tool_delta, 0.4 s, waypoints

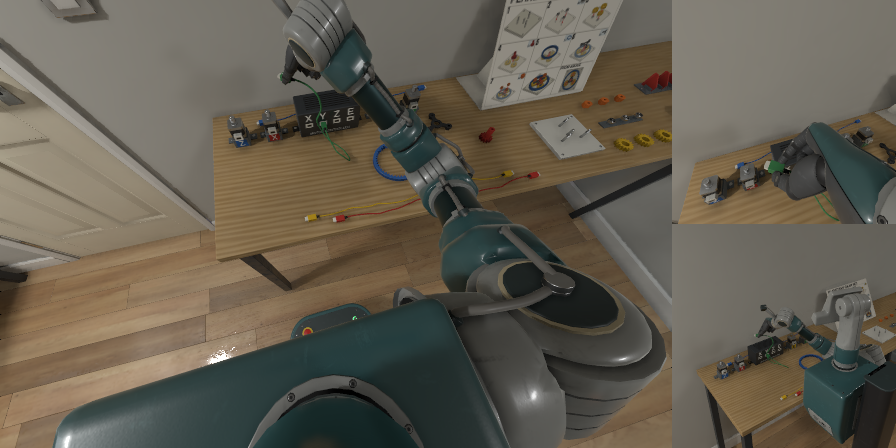R -103 311 507, -55 80 22, 38 0 92, 3, tips 16 34 124, 16 59 125, 7 45 62, -10 43 56, -22 42 51. Base. Camera 563, 0 91 42, 100 0 0

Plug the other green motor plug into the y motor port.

R420559460481499525497t501510497i501488497m500500500r500500500l501499501 B500500500
